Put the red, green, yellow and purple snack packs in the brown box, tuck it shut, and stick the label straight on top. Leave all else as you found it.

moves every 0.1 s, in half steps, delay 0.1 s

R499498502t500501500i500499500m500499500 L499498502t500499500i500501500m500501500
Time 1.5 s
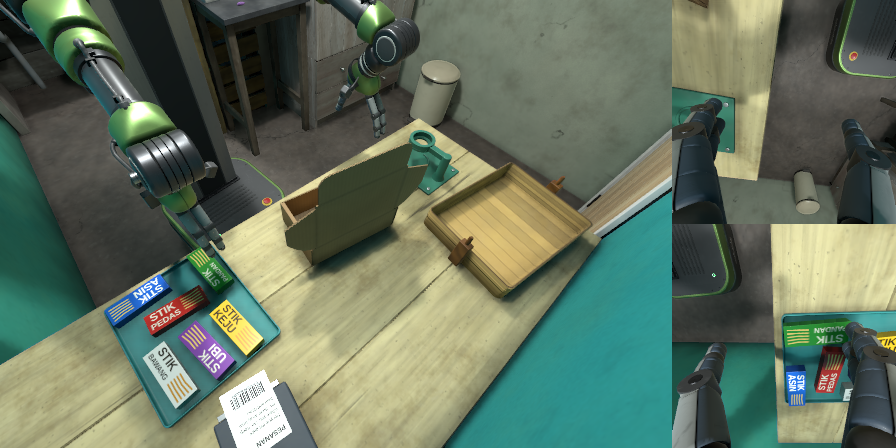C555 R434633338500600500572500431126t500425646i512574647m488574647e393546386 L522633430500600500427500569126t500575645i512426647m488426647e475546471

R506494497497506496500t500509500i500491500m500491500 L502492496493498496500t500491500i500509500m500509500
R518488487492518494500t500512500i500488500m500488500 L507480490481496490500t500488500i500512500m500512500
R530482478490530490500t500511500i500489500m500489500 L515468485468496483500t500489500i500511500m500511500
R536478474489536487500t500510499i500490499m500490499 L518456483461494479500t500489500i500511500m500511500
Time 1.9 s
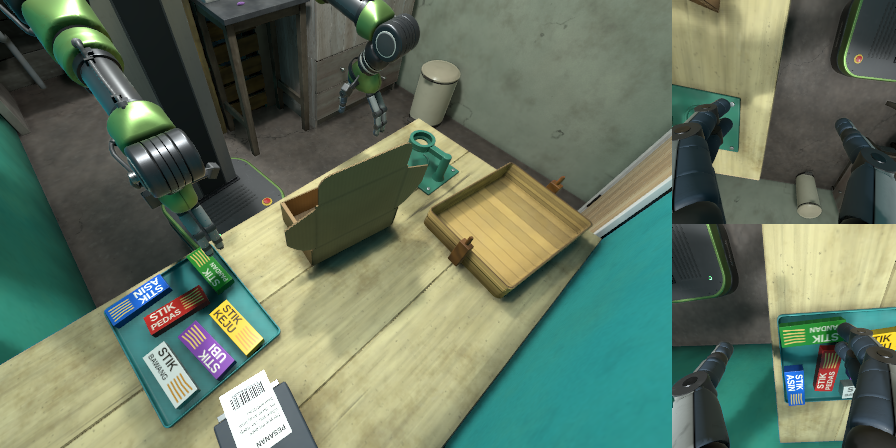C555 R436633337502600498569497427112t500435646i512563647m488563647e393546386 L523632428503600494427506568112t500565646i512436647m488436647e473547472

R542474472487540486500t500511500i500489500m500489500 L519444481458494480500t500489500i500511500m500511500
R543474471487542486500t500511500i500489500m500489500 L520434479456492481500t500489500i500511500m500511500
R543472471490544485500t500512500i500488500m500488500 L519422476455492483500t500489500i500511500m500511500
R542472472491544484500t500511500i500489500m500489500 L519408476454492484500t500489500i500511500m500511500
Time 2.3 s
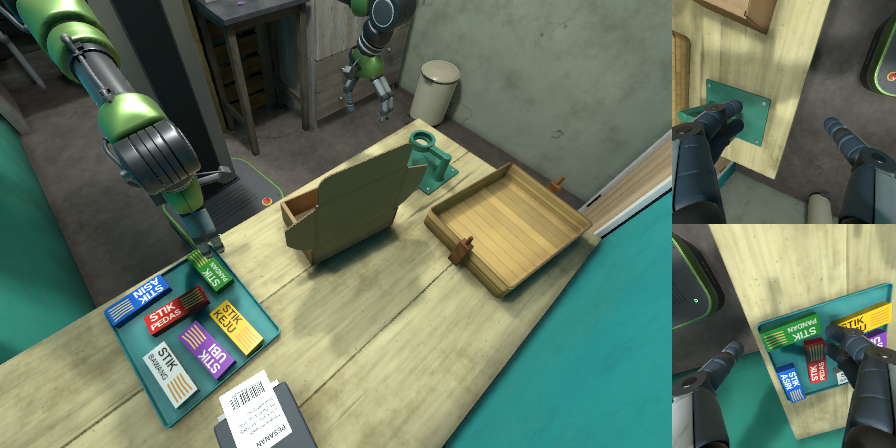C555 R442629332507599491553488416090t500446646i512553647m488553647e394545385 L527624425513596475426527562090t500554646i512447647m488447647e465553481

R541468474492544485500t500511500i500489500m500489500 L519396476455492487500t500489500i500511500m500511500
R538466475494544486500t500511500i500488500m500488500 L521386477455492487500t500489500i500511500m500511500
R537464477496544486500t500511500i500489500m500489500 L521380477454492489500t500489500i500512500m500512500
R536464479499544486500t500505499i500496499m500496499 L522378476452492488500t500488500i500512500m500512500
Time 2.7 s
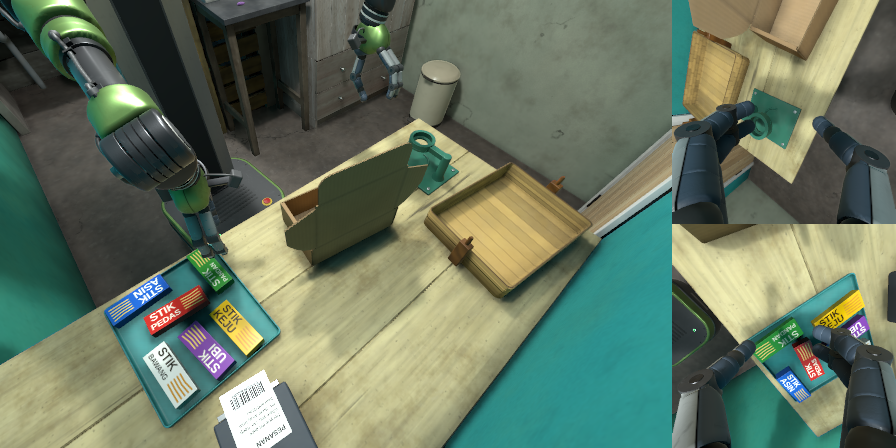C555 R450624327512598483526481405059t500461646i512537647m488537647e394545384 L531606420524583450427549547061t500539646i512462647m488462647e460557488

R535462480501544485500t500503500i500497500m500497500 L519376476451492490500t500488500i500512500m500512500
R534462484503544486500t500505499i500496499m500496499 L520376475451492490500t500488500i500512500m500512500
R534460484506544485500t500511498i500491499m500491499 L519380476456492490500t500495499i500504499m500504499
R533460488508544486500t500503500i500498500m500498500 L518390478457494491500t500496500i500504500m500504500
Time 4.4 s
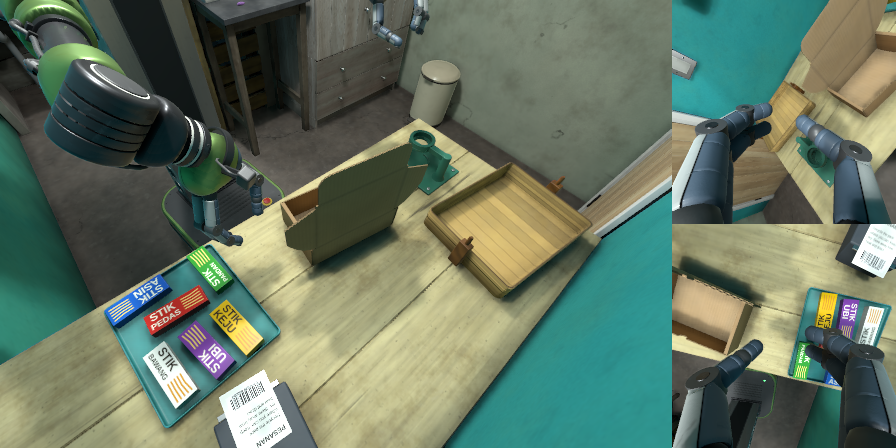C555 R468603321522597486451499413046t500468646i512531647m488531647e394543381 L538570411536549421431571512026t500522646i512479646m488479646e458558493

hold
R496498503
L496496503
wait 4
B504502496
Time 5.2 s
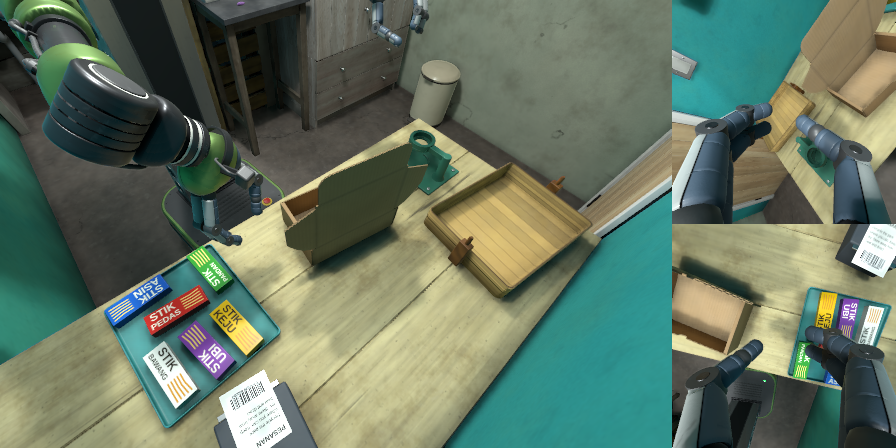C555 R468603321522597486451499413046t500468646i512531647m488531647e393543381 L538569412536549421431571512026t500522646i512479646m488479646e458558493

B513507485
B526512471
R505502498 B536517460
B542519454
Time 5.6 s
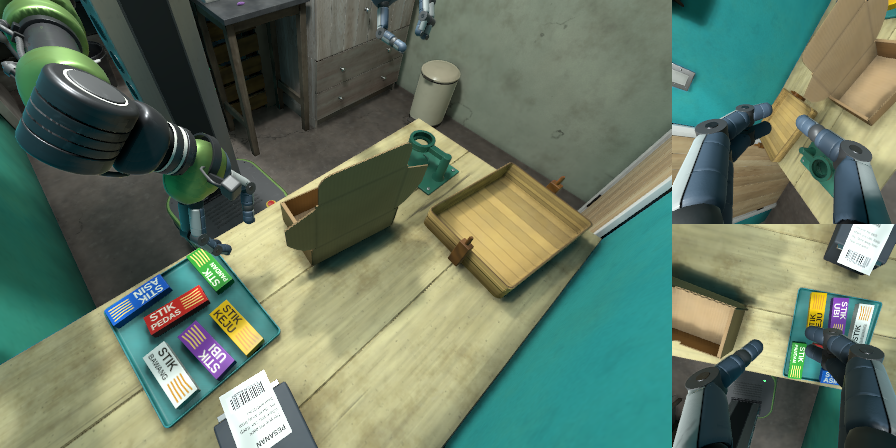C555 R465603314522596485446499416046t500468646i512531647m488531647e395543379 L540569401532549419432572516026t500522646i512479646m488479646e464558488

B543520454
B539517458
B529513468
B516507481
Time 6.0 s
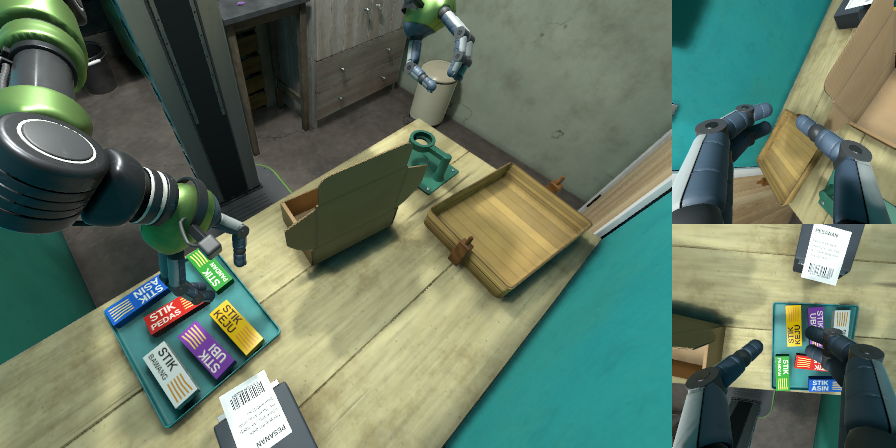C555 R463604296518597483435499424046t500468646i512531647m488531647e400543371 L549571372520549415434571526026t500522646i512479646m488479646e483558470

hold
hold
hold
hold
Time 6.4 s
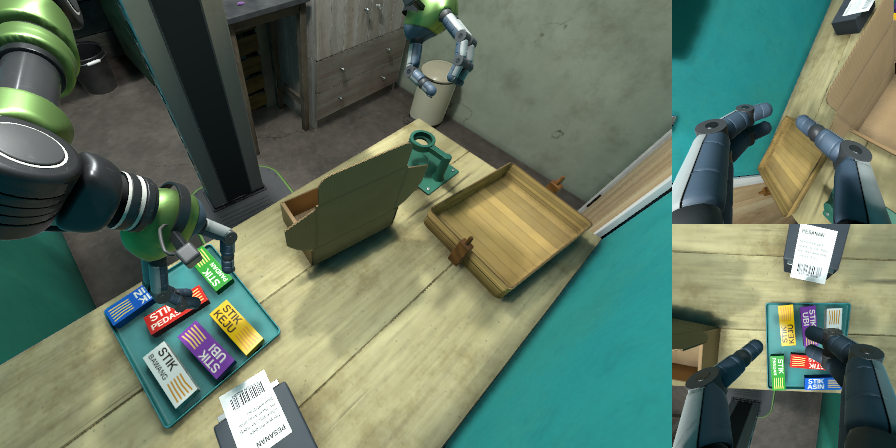C555 R459603295519597482434499425046t500468646i512531647m488531647e400544370 L547569369519549415435572527026t500522646i512479646m488479646e486558466

hold
hold
hold
hold
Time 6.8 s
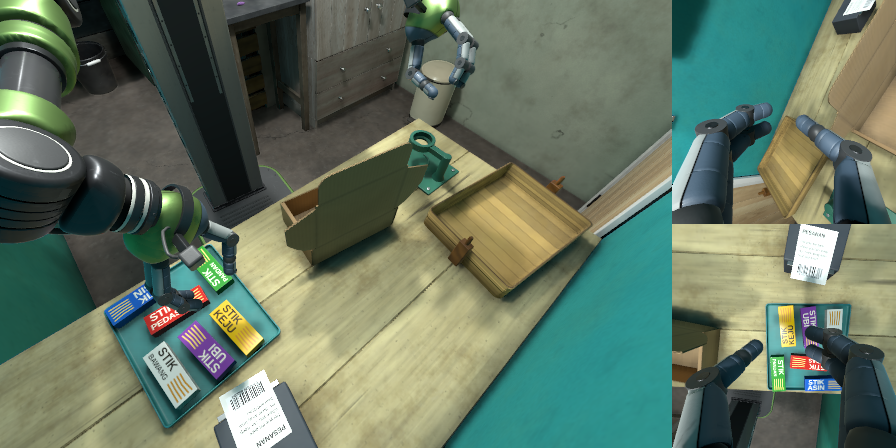C555 R461604294518597482434499425046t500468646i512531647m488531647e400543369 L548570368519549415435571527026t500522646i512479646m488479646e487558465

hold
hold
hold
hold
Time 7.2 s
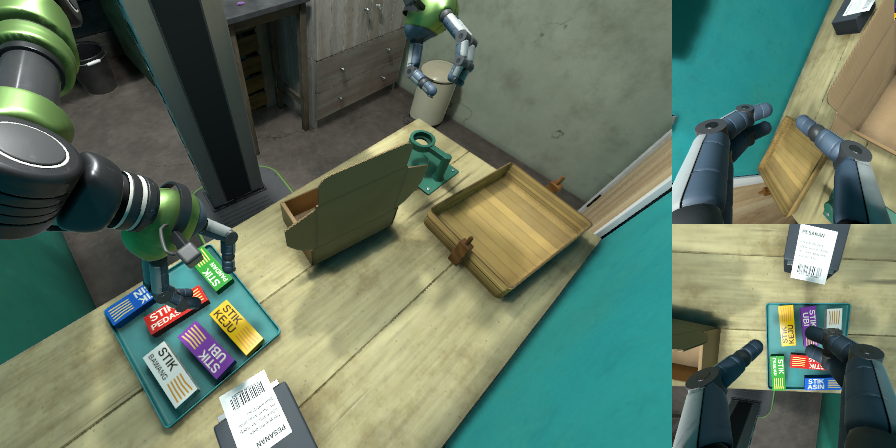C555 R460603295519597482434499425046t500468646i512531647m488531647e400543370 L547569369519549415435571527026t500522646i512479646m488479646e487558465

hold
R499502502 L499502502
R498510504e501510498 L498510504e501512498
R498524504e502524496 L497524505e501526498
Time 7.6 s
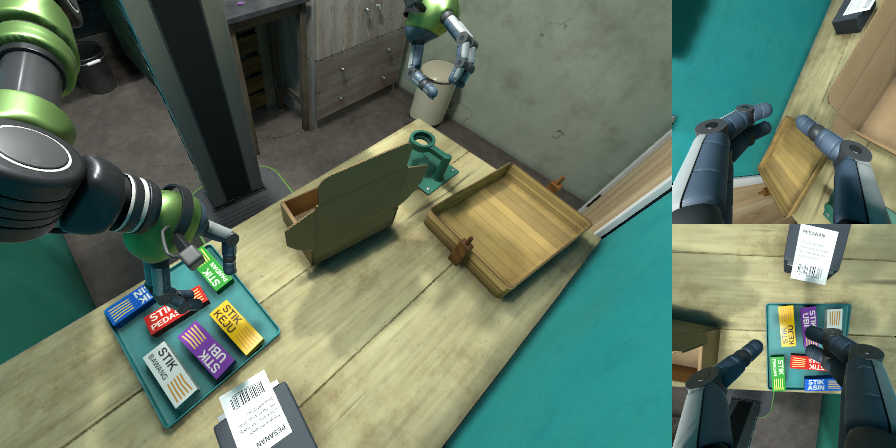C555 R460604295518597482434499425046t500468646i512531647m488531647e400543369 L548570369519549415435571527026t500522646i512479646m488479646e487558465

R498540504e502540496 L498542504e501542498
R499556502e503546495 L499556502e501550498
R499564502e503550495 L500564500e500554500
R499562502e502550496 L500560500e501554498
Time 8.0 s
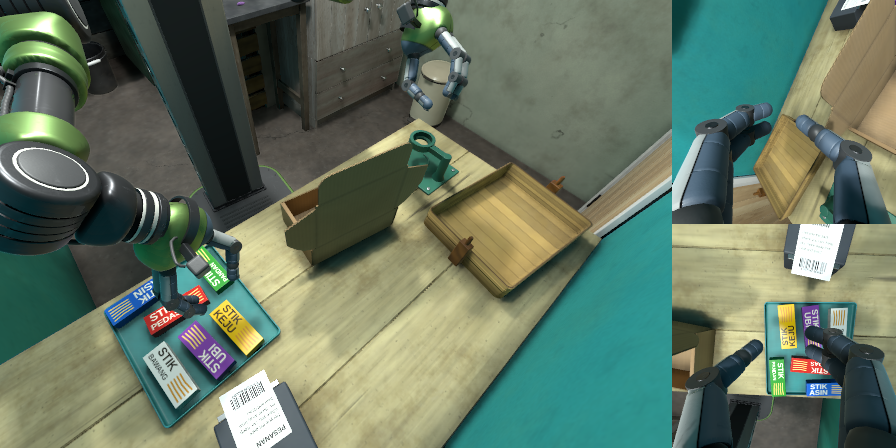C555 R460611295519597482434499425046t500468646i512531647m488531647e400549370 L548577369519549415435571527026t500522646i512479646m488479646e486564465

R499556502e502550496 L499556502e501554498
R497552501e502552496 L498552504e501554498
R497552501e502552496 L498552504e501554498
R499550502e502552496 L499552502e502554496
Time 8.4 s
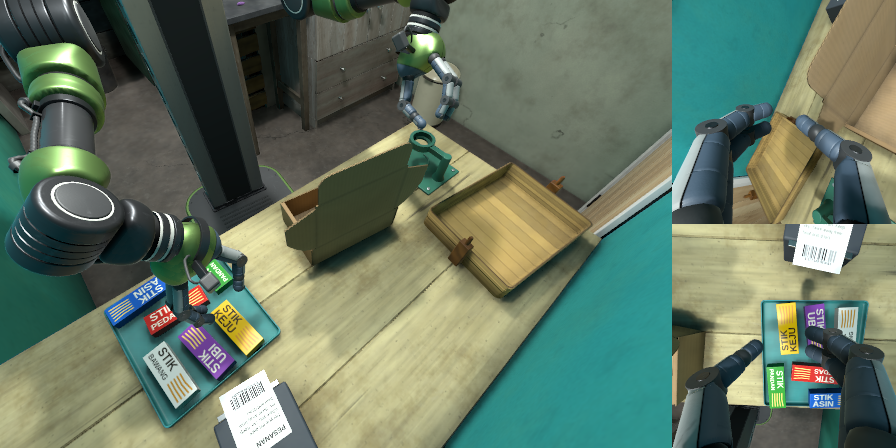C555 R460621295518597482434499425046t500468646i512531647m488531647e400557369 L548587369519549415435571527026t500522646i512479646m488479646e486573466

R499552502e502552496 L499552502e504554497
R499552502e502552496 L498552499e504554497
R499552502e502552496 L497552501e502554496
R499546502e501552498 L497546501e505554496
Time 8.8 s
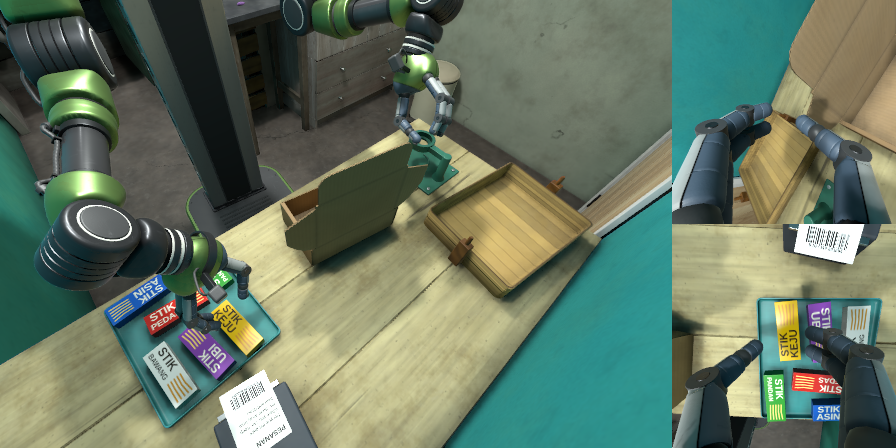C555 R460630295518597482434499425046t500468646i512531647m488531647e400567369 L548596369519549415435571527026t500522646i512479646m488479646e486582466

R499534502e501548498 L499534502e506548494
L499518502
hold
hold
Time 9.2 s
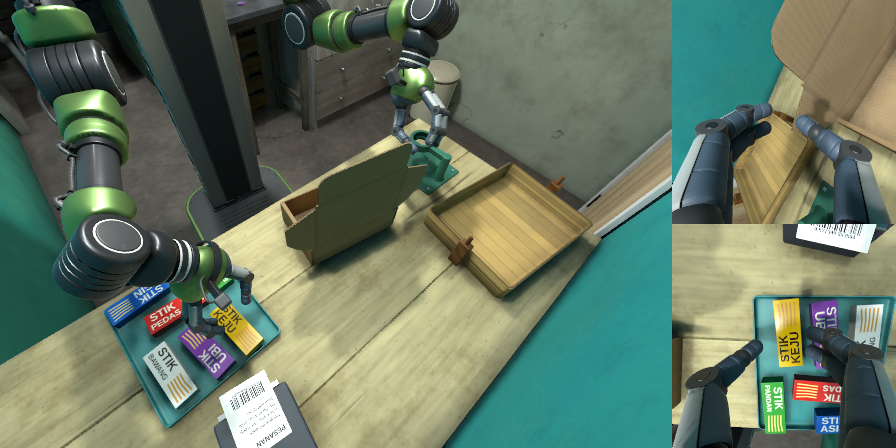C555 R460635295518597482433499425046t500468646i512531647m488531647e400575369 L548601369519549415435571527026t500522646i512479646m488479646e487590465

hold
R496520500
R494540499
R490560497499500502500
R491564495
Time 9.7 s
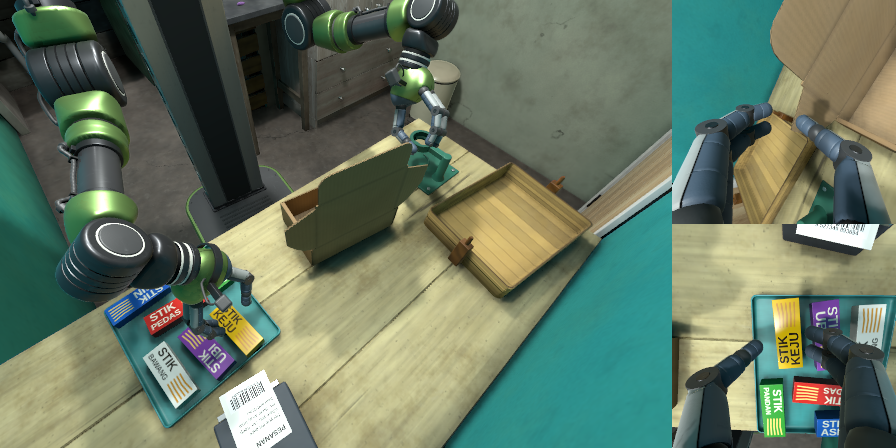C555 R460638295518597482434499425046t500468646i512531647m488531647e400575369 L548601369519549415435571527026t500522646i512479646m488479646e487590465

R493556496
R496544500
R497532501
R499524502
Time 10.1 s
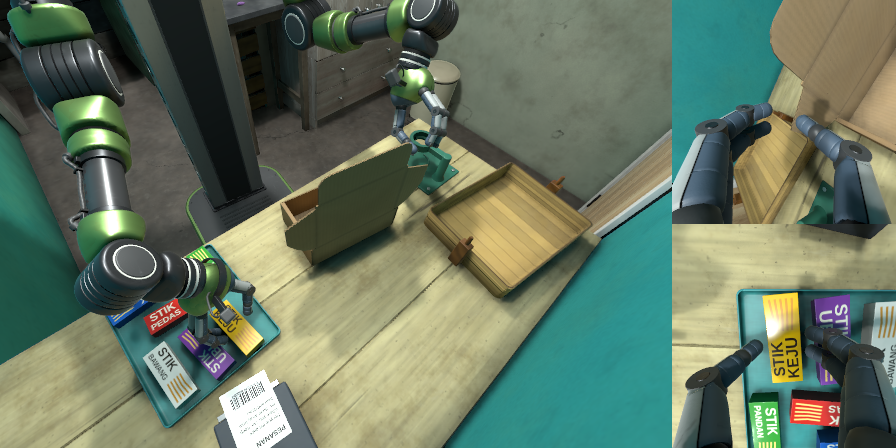C555 R459648294518597482434498425046t500468646i512531647m488531647e401573367 L548601369519549415435571527026t500522646i512479646m488479646e487590465

R499520502
R499516502
R499510502
hold
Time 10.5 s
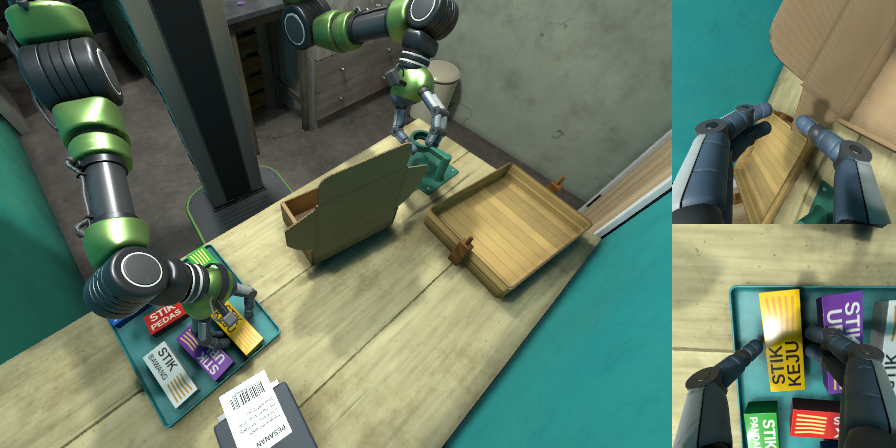C555 R459651293518597481434498425046t500468646i512531647m488531647e401572366 L548601369519549415435571527026t500522646i512479646m488479646e487590465

hold
hold
Rt500505500i500495500m500496500
Rm500495500
Rt500506500i500495500m500495500
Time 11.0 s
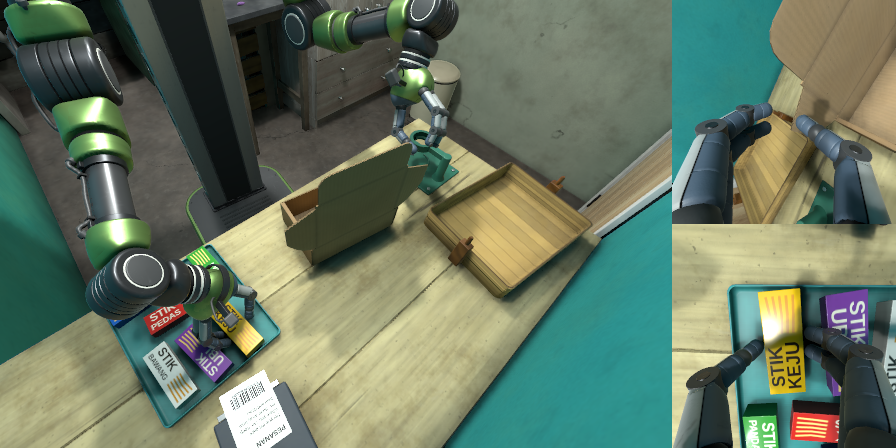C555 R459652293518597481434498425042t500470646i512529647m488530647e402572365 L548601369519549415435571527026t500522646i512479646m488479646e487590465

Rt500502500i500498500m500495500
Rt500502499m500498499
Rt500506498i500495499m500496499
Rt500510497i500492498m500494498
Rt500511497i500492498m500492498
R499494502i500492498
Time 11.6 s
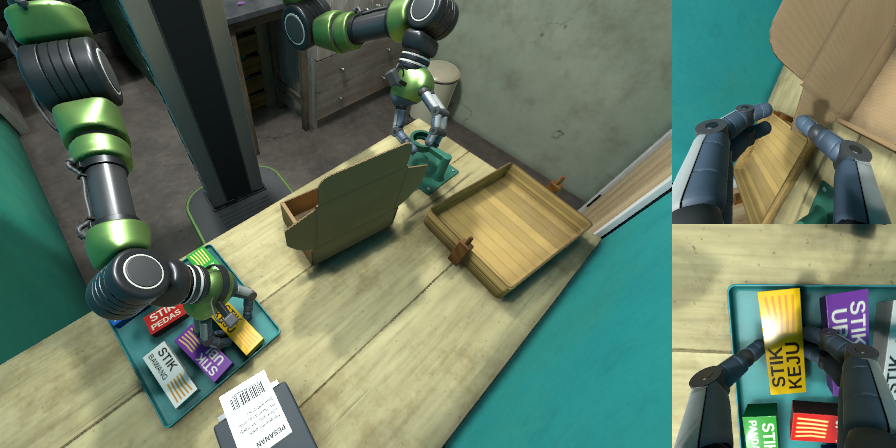C555 R459652293518597482434498425037t500473645i512527647m488527647e402572365 L548601369519549415435571527026t500522646i512479646m488479646e487590465

R498476504
R499454506
R503434520498502499500t500509498
R509428539
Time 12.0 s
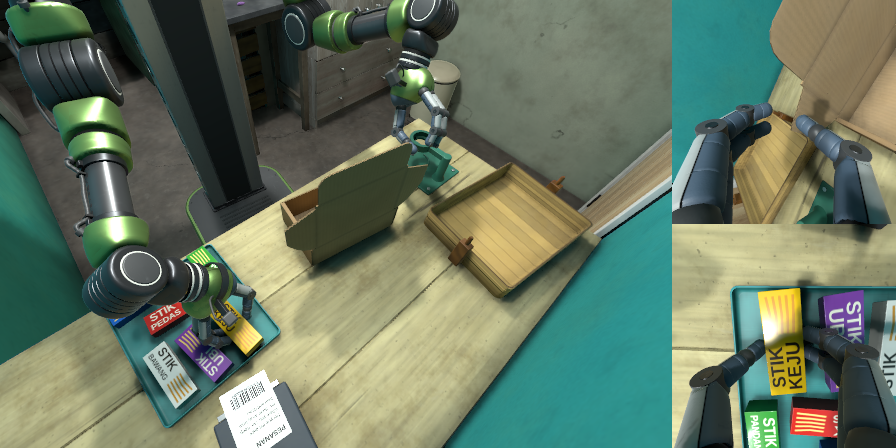C555 R459649294518597482434498425036t500473645i512527647m488527647e401573367 L548602369519549415435571527026t500522646i512479646m488479646e487590465

R517442575498504499500
R525460606499506502500
R529474629499508502500
R530476639500510500500
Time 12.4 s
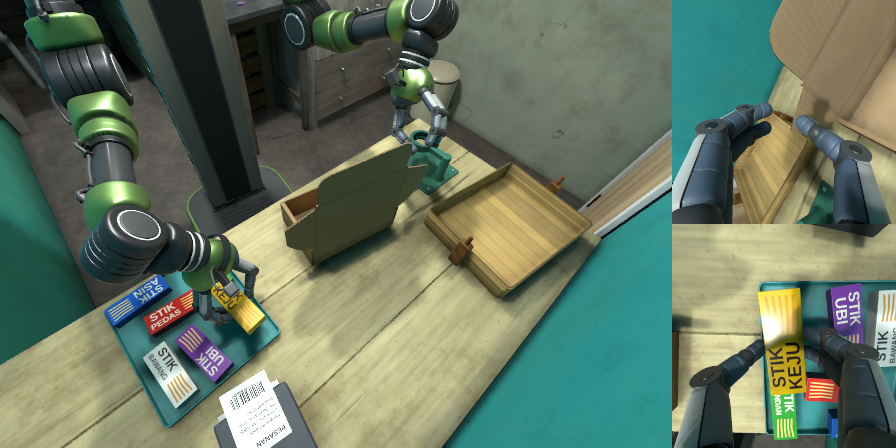C555 R461640303517596480432497427037t500473645i512527647m488527647e398581378 L548601369519549415435571527026t500522646i512479646m488479646e487590465

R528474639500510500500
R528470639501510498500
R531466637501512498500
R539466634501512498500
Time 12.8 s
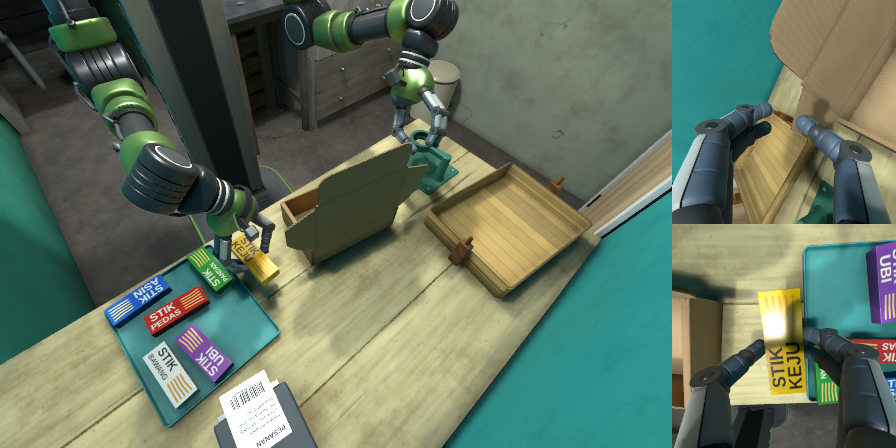C555 R466636326516596479428496431037t500473645i512527647m488527647e394589395 L548601369519549415435571527026t500522646i512479646m488479646e487590465

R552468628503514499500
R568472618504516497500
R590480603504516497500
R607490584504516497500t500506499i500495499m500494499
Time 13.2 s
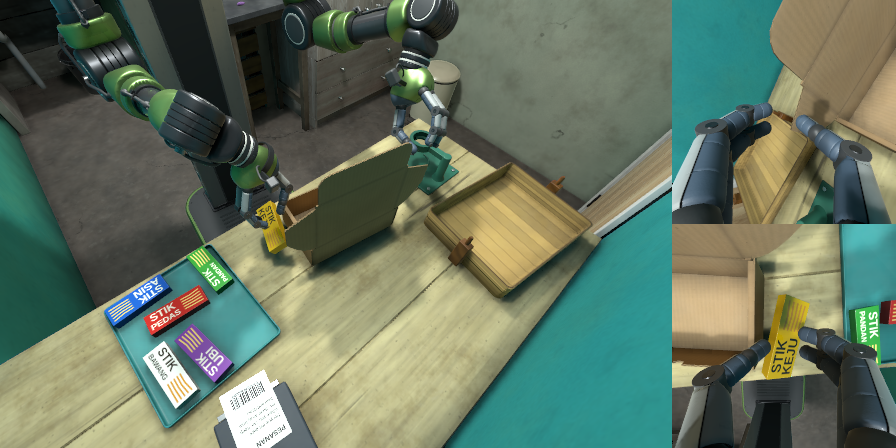C555 R474630347514597478423497437026t500479644i512522645m488522645e390592406 L548601369519549415435571527026t500522646i512479646m488479646e487590465

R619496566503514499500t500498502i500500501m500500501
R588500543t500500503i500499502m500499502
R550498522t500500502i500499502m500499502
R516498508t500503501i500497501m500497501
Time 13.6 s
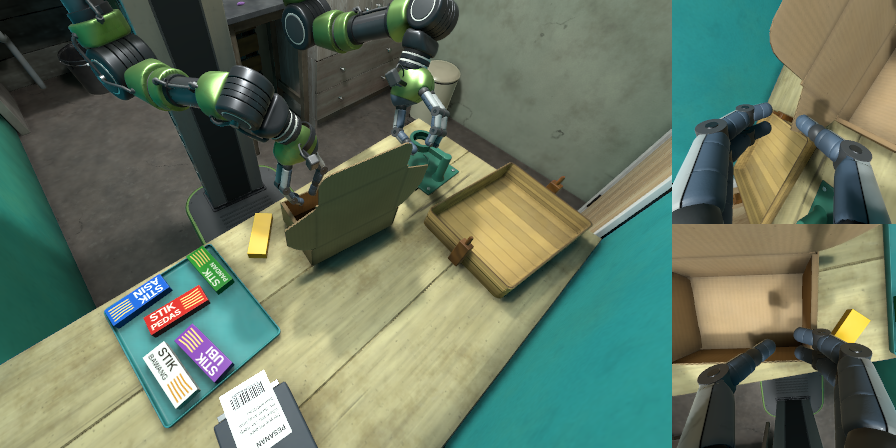C555 R491630359513597478418498443021t500481645i512519646m488519646e398590406 L548602369519549415435571527026t500522646i512479646m488479646e487590465

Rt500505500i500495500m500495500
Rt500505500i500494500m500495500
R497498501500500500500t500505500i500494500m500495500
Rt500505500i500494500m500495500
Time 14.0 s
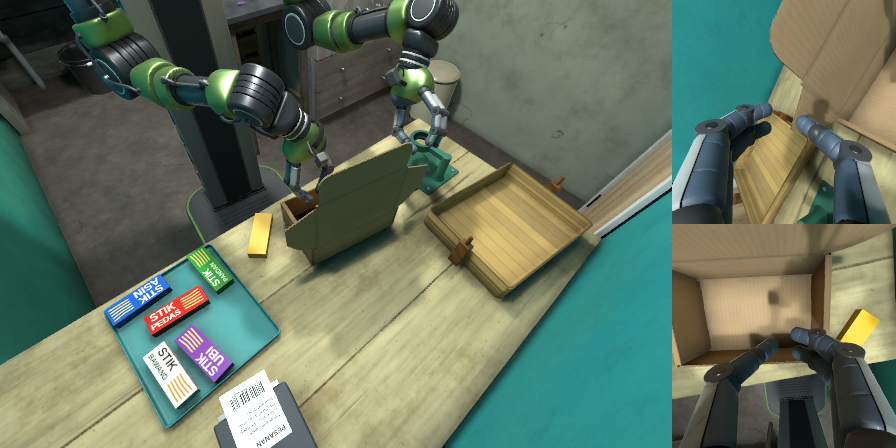C555 R494629360513597479417499444012t500486646i512515647m488515647e399590406 L548601369519549415435571527026t500522646i512479646m488479646e487590465

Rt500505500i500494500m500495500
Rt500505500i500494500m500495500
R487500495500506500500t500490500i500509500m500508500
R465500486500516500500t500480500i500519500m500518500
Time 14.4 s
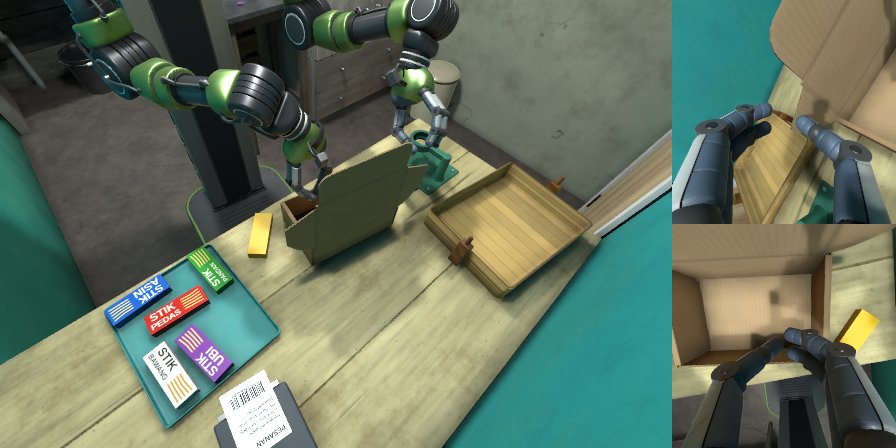C555 R494629360513597479417498444000t500492646i512508647m488509647e399590406 L548602369519549415435571527026t500522646i512479646m488479646e487590465

R439500474498528499500t500475500i500524500m500523500
R417502465499538497500
R404504458499544497500
R397510454498548499500
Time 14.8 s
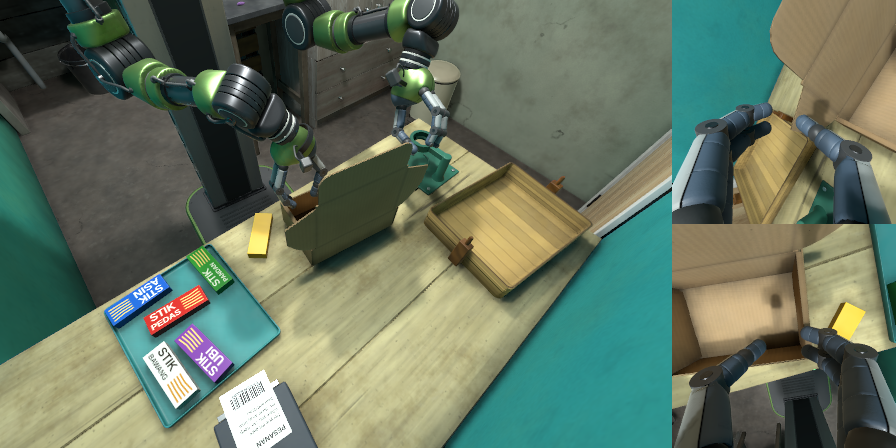C555 R486630356510597477411499455043t500469646i512529647m488529647e394591408 L548602369519549415435571527026t500522646i512479646m488479646e487590465

R403524457497550501500
R412542462497550501500
R426552472499546502500
R444552482500540500500
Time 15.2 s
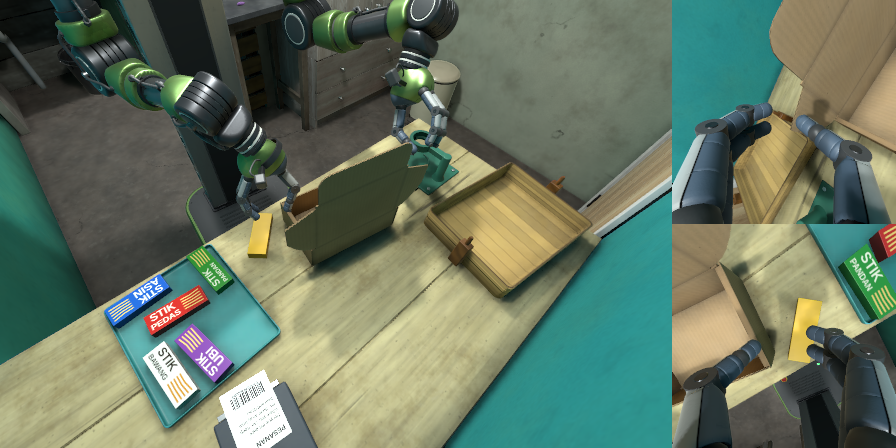C555 R470633349504597475402499481050t500465646i512532647m488533647e384593413 L548601369519549415435571527026t500522646i512479646m488479646e487590465

R464540492500530500500
R480524496498518499500
hold
hold
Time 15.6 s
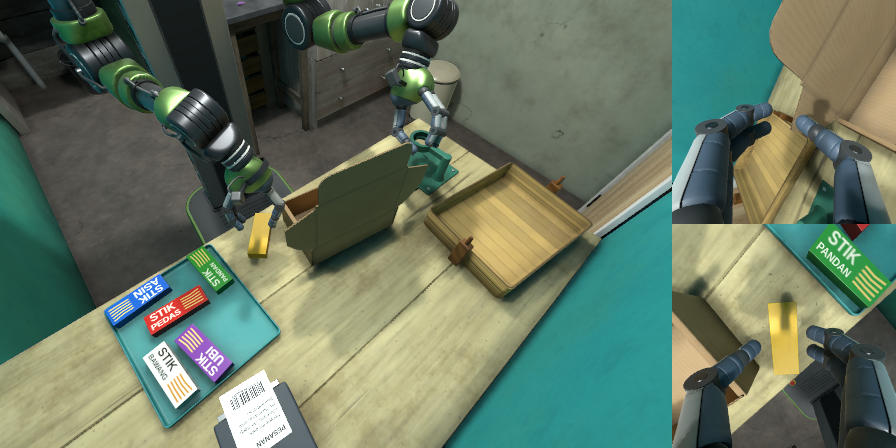C555 R463640346499597475400499500050t500465646i512533647m488533647e380594416 L548602369519549415435571527026t500522646i512479646m488479646e487590465

hold
hold
R499518502
R497538501
R497550501
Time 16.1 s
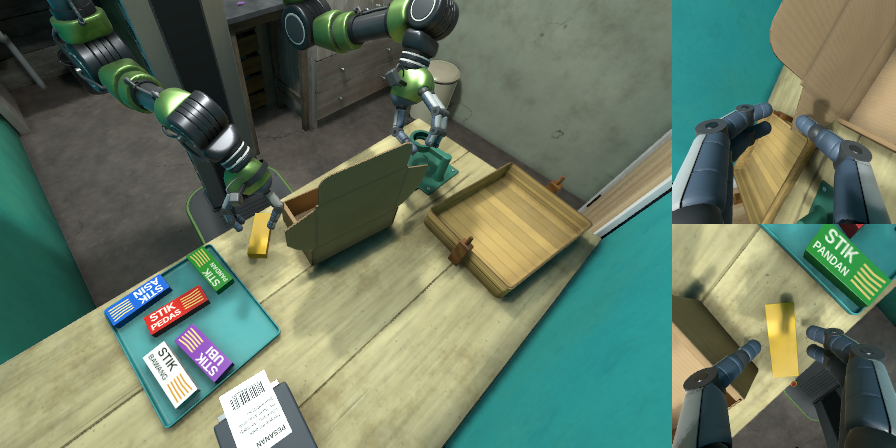C555 R463642346499597474400499501050t500465646i512533647m488533647e380594417 L548602369519549415435571527026t500522646i512479646m488479646e487590465

R498552499
R498544499
R497536501
R497524501500500500500
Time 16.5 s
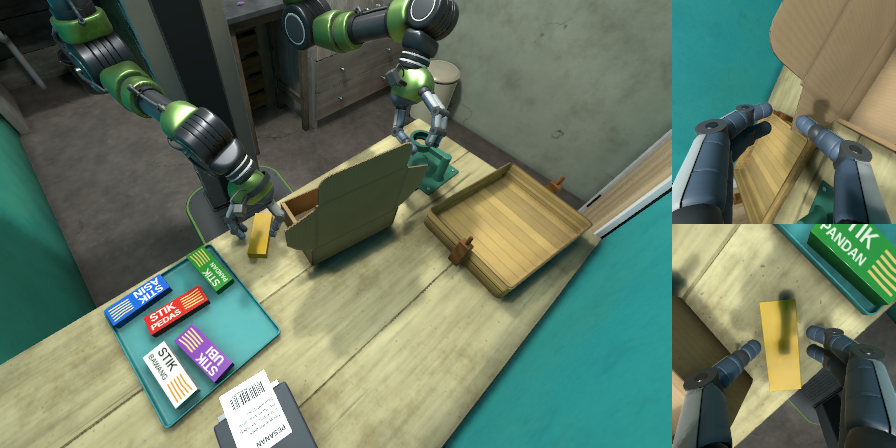C555 R463650346499597474400499501050t500465646i512533647m488533647e380594417 L548602369519549415435571527026t500522646i512479646m488479646e487590465

hold
hold
hold
hold
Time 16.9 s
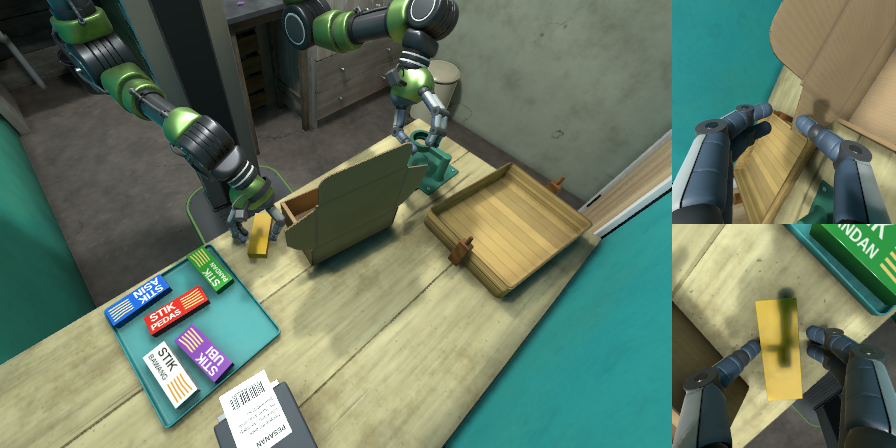C555 R462653346499597474400499501050t500465646i512533647m488533647e380594417 L548602369519549415435571527026t500522646i512479646m488479646e487590465

Rt500505500i500494500m500494500
hold
Rt500505500i500494500
Rt500506500i500494500m500494500
Rt500506500i500494500m500494500
Rt500501500i500499500m500498500
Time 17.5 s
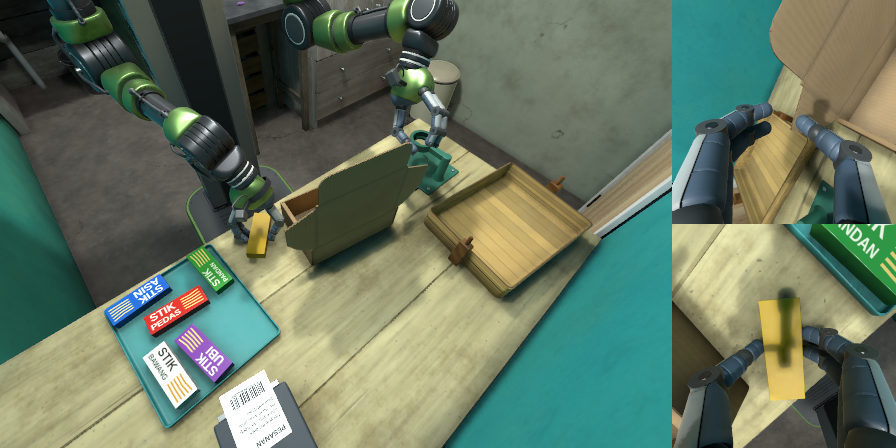C555 R462653346499597474400499501039t500471646i512526647m488526647e380594417 L548602369519549415435571527026t500522646i512479646m488479646e487590465

Rt500505498i500496498m500497498
Rt500509497i500493498m500494498
Rt500512496i500491497m500492497
Rt500511497m500492498
R499486502
R499466502t500509498i500491498
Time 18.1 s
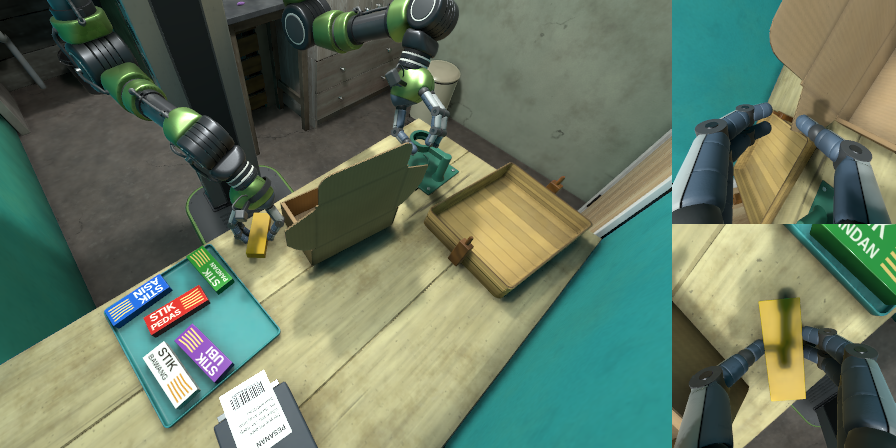C555 R462653346499597474400499501036t500473645i512526647m488526646e380594417 L548602369519549415435571527026t500522646i512479646m488479646e487590465

R501440503
R504418505501496498500
R522404510503486495500
R547400518506474489500
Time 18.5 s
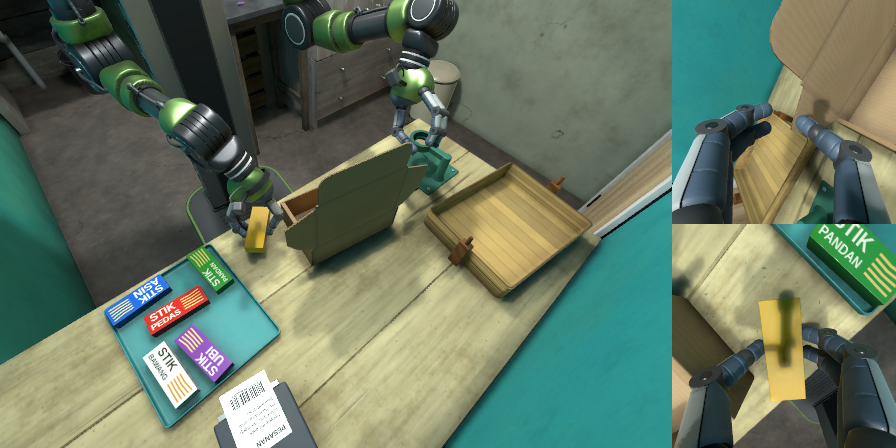C555 R463647346499597474400499501036t500472645i512526647m488526646e380594417 L548601369519549415435571527026t500522646i512479646m488479646e487590465

R576412527507466488500
R600436533505464491500
R619462536502464496500
R629484539499464502500
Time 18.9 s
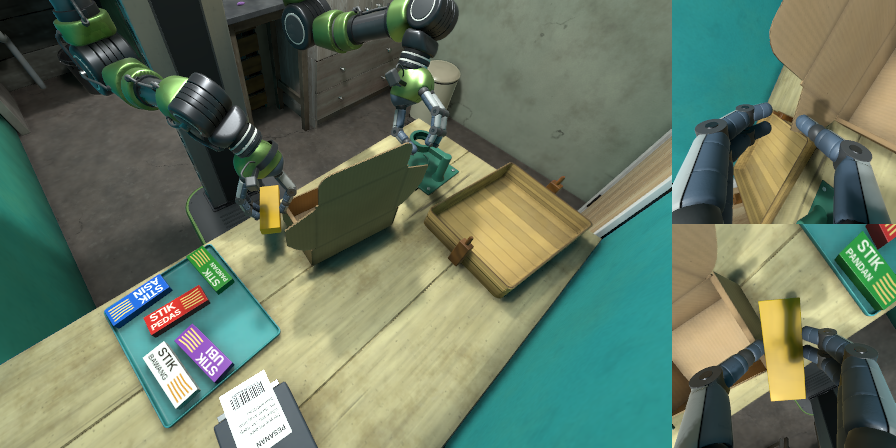C555 R471632349507597477401504487036t500472645i512526647m488526646e385593413 L548601369519549415435571527026t500522646i512479646m488479646e487590465

R632496541498464504500
R633502544495464504500
R629502544495466504500
R621500544495468504500
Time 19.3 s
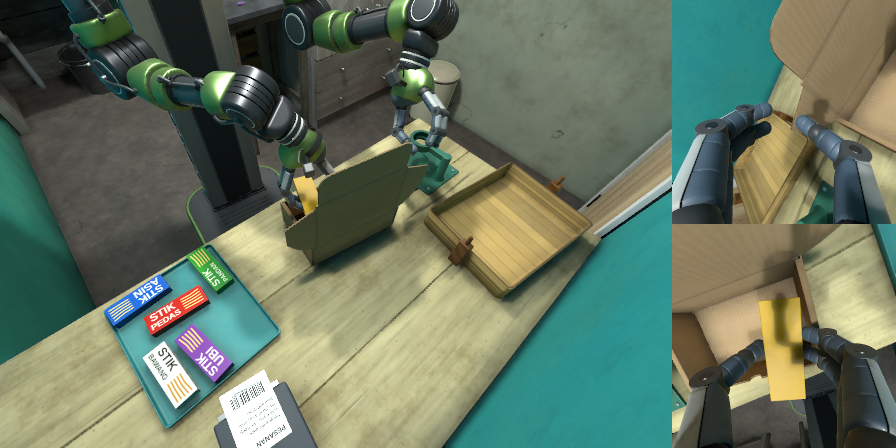C555 R495630356511597478406502465036t500472645i512526647m488526646e399590406 L548602369519549415435571527026t500522646i512479646m488479646e487590465

R600500538495472504500
R571498529496480503500
R541498517497488501500
R518498509
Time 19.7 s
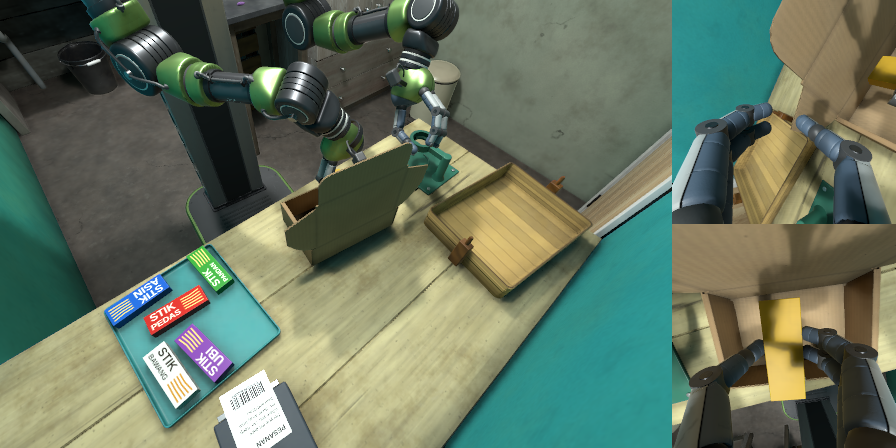C555 R513630363511597477413498450036t500472645i512526647m488526646e413584403 L548602369519549415435571527026t500522646i512479646m488479646e487590465

R505498503
hold
R497498501501500498500
hold
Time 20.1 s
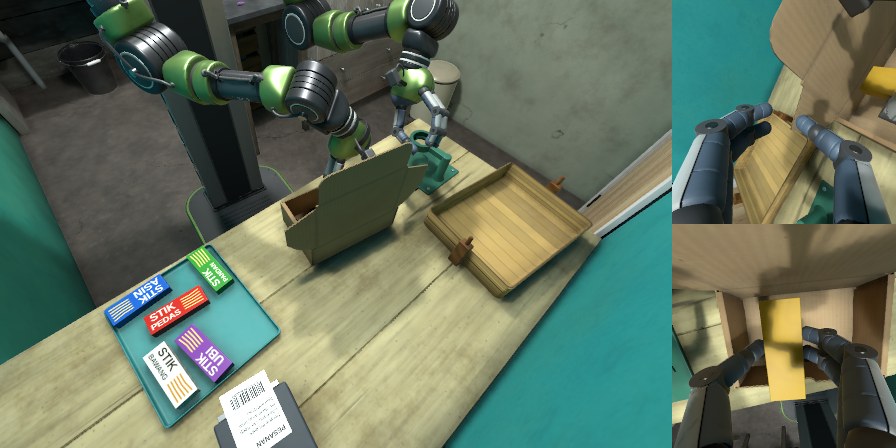C555 R515630364512597477415498448036t500472645i512526647m488526646e415583403 L548601369519549415435571527026t500522646i512479646m488479646e487590465

R497498501
R498502499
R504518493
R507538488
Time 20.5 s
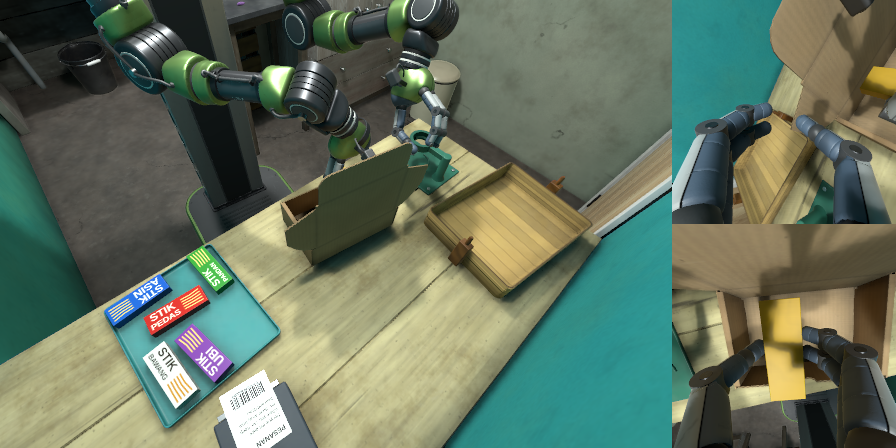C555 R516630364512597478415499448036t500472645i512526647m488526646e415583403 L548602369519549415435571527026t500522646i512479646m488479646e487590465

R506562489
R501578494
R499584497
R498580499
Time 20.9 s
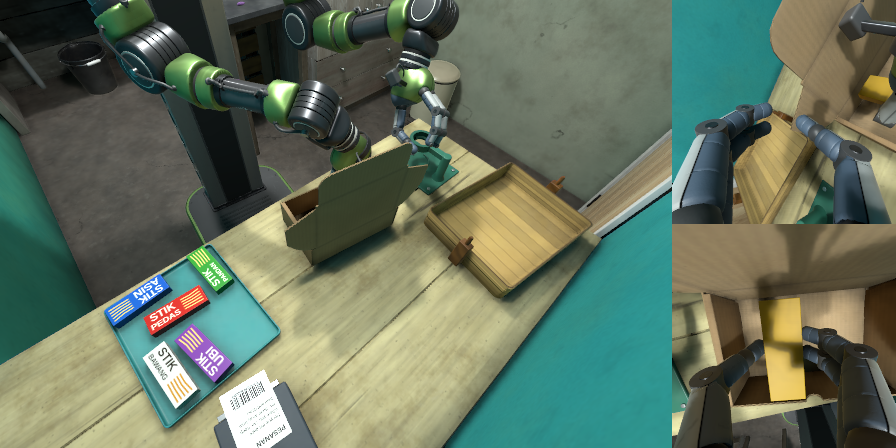C555 R517639362512597478415499448036t500472645i512526647m488526646e416583402 L548602369519549415435571527026t500522646i512479646m488479646e487590465

R497564501
R496546503
R496526503
R497512501
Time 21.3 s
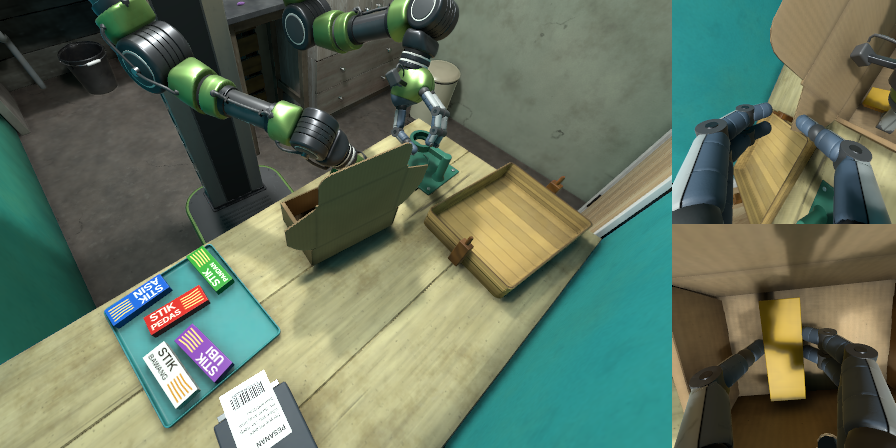C555 R517651362512597478415499448036t500472645i512526647m488526646e417582401 L548602369519549415435571527026t500522646i512479646m488479646e487590465

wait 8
R498498499t500505499i500495499m500496499
R498496499t500499500i500499500m500499500
Rt500499500i500502500m500502500
R497490501t500498500i500503500m500503500
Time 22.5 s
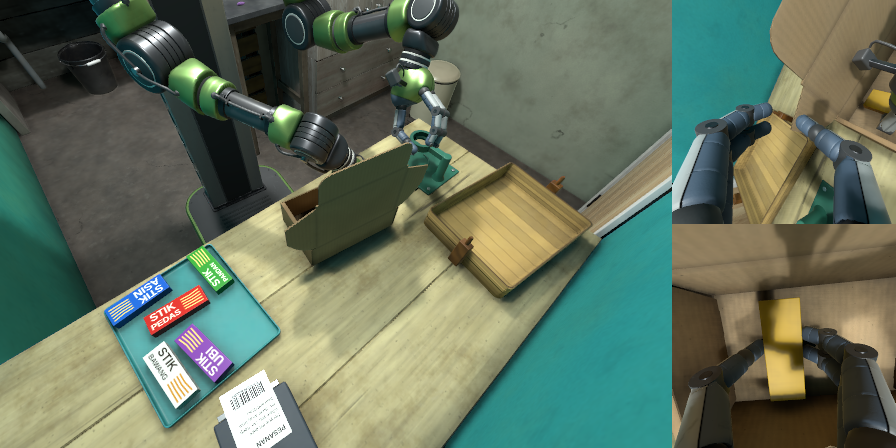C555 R517652362512597478415499448038t500471645i512526647m488526647e418582401 L548602369519549415435571527026t500522646i512479646m488479646e487590465

R497472501t500497500i500504500m500504500
R497450501
R497424501t500499500i500503500m500503500
R492408498t500499500
